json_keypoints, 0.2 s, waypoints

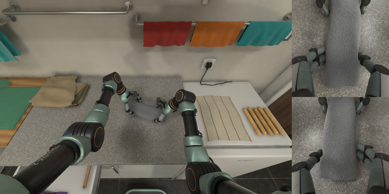R 552 -64 170, 18 50 -85, 96 -26 5, 85, tips 0 -52 146, 12 50 147, -12 50 146. L 599 61 171, -10 -48 -87, -94 32 -7, 78, tips 0 51 146, 12 -46 147, -12 -43 146. Base. Head 0 50. Camera 131 0 837, 64 0 -77, 0 -100 0
{"right": {"points": [531.2, -124.1, 271.7, 501.7, -50.5, 167.5, 602.9, -77.7, 172.4], "thumb": [0.0, -52.3, 145.6], "index": [11.5, 49.5, 146.9], "middle": [-11.5, 49.7, 146.4]}, "left": {"points": [610.7, 117.9, 276.1, 552.1, 76.6, 168.0, 645.0, 44.8, 174.6], "thumb": [0.0, 50.9, 145.6], "index": [11.5, -46.0, 146.5], "middle": [-11.5, -43.2, 146.3]}, "base": [0.0, 0.0, 0.000], "head": [0.000, 0.879]}

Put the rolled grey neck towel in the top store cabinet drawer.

{"right": {"points": [530.2, -124.3, 271.5, 504.4, -51.5, 167.5, 598.7, -76.9, 172.3], "thumb": [0.0, -49.3, 145.5], "index": [11.5, 45.6, 146.9], "middle": [-11.5, 44.1, 146.4]}, "left": {"points": [608.8, 117.8, 276.0, 554.9, 75.1, 167.8, 640.1, 45.9, 174.5], "thumb": [0.0, 46.9, 145.6], "index": [11.5, -41.0, 146.5], "middle": [-11.5, -38.3, 146.3]}, "base": [0.1, 0.0, 0.000]}
